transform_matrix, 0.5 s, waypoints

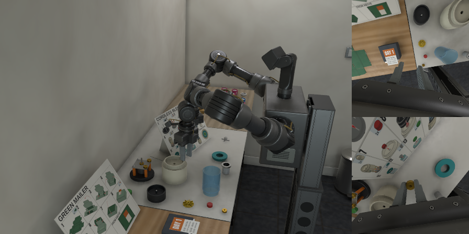R 505 -182 175, 0 0 -100, -83 -56 0, 20. L 441 309 327, 0 1 -100, -44 -90 -1, 35. Base. Camera 185 1558 1092, 21 -88 -42, -97 -23 0
right matrix: 0.560 -0.829 0.000 0.505 -0.829 -0.560 0.004 -0.182 -0.003 -0.002 -1.000 0.175; gripper: 0.020
left matrix: 0.899 -0.439 0.000 0.441 -0.439 -0.899 0.006 0.309 -0.002 -0.005 -1.000 0.327; gripper: 0.035
base: 0.000 0.000 0.000

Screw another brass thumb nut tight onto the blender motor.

right matrix: 0.560 -0.828 0.000 0.506 -0.828 -0.560 0.001 -0.178 -0.001 0.000 -1.000 0.175; gripper: 0.000
left matrix: 0.899 -0.438 0.000 0.440 -0.438 -0.899 0.003 0.313 -0.001 -0.003 -1.000 0.326
base: 0.011 0.001 0.226
